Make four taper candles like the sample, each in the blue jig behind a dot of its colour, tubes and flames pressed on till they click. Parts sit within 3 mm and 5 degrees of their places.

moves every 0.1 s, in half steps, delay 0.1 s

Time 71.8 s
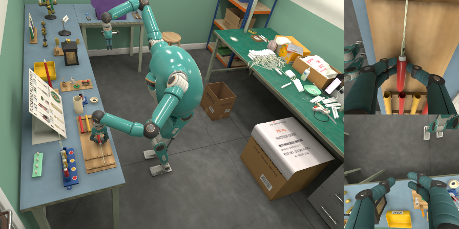C543 R415746687504599514526512404026t500478645i512521646m488521646e472671721 L431811506496600509407500464016t500517645i512484646m488484647e507756488

L499466498
L497444499497502499500
L486434497490506499500
L467438496478510502500
L455450492468514501500
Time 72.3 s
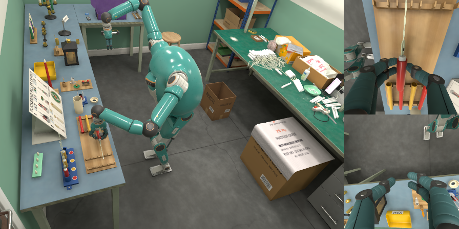C543 R415746687504599514526512404026t500478645i512521646m488521646e472671721 L430800506496600506406499466016t500517645i512484646m488484647e504751487

L448458491465514500500
L448464491466514502500
L451468492464516503500e450458521
L452470489463516501500e454454521
L453470488463514501500
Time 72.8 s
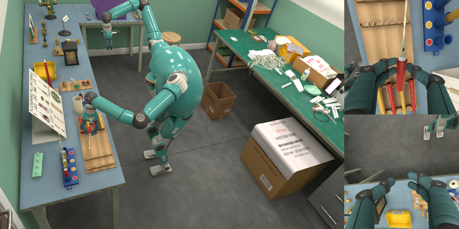C543 R415746687504599514526513404026t500478645i512521646m488521646e472671721 L417789503494597476402489481016t500517645i512484646m488484647e490742492

L456474489464514503500
L460478487464514503500
L463482485463512501500
L466484483463512501500
L467488485463512501500
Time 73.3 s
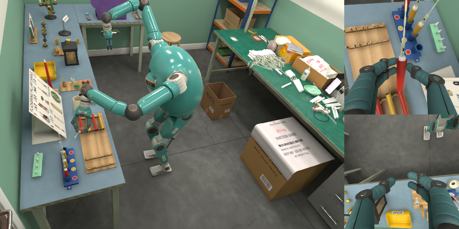C543 R415746687504599514526512404026t500478645i512521646m488521646e472672721 L405782498489583446401485498016t500517645i512484646m488484647e480735499

L469490483463512501500
L474494480462510499500
L476496479462510499500
L478500478463508501500
L479500480463508501500
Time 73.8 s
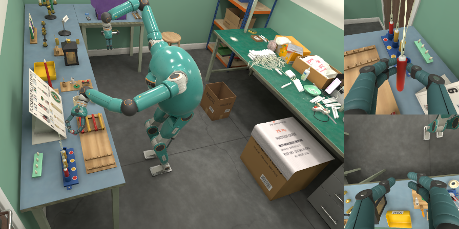C543 R415746687504599514526512404026t500478645i512521646m488521646e472672721 L398779493482560422402488513016t500517645i512484646m488484647e474734506

L480502479463508501500
L481502476462510499500
L481504476462510499500
L481502476463508501500
L482506478466508502500
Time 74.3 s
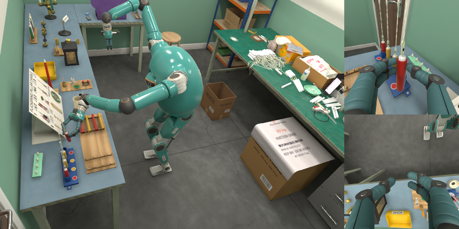C543 R415746687504599514526512404026t500478645i512521646m488521646e472672721 L391779486474527407403495525016t500517645i512484646m488484647e471738513

L484512477472506500500
L489518478481504500500
L493520481490502499500
L497516488
hold
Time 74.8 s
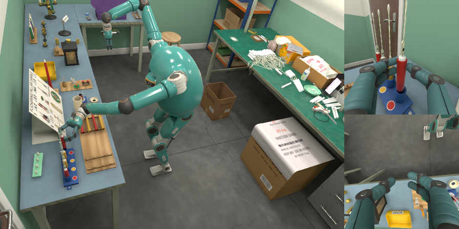C543 R415746687504599514526512404026t500478645i512521646m488521646e472672721 L388781480471510405404500529016t500517645i512484646m488484647e470743517

hold
L500500500
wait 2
L496506500501500502500
L493512500
L496522500
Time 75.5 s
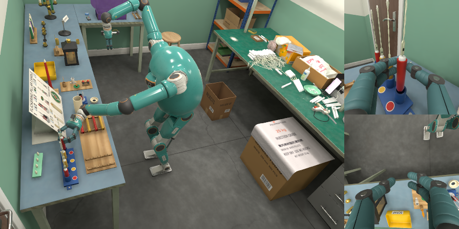C543 R415746687504599514526512404026t500478645i512521646m488521646e472672721 L387783480471510405404500529016t500517645i512484646m488484647e469744518

L497530499
L500536500
L500534500
L500528500
L501524502
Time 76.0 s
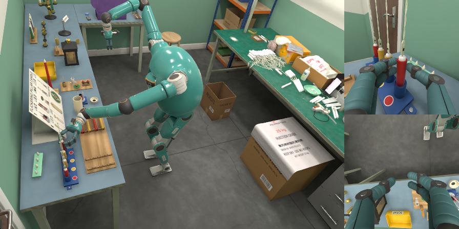C543 R415746687504599514526512404026t500478645i512521646m488521646e472672721 L387791480471510405404500529016t500517645i512484646m488484647e469749524

L500520500
L500514500
L500506500
hold
hold
L500502500
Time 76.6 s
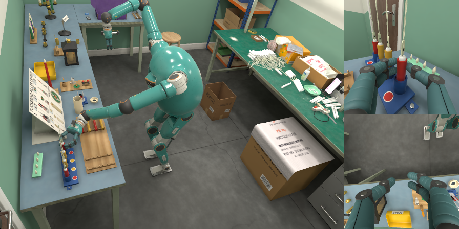C543 R415746687504599514526512404026t500478645i512521646m488521646e472672721 L387794480471510405404500530016t500517645i512484646m488484647e469752528

Lt500489496i500508498m500509497
Lt500496499i500503499m500503499
Lt500501500i500499500m500499500
Lt500502500i500498500m500498500
Lt500502500i500498500m500498500
hold
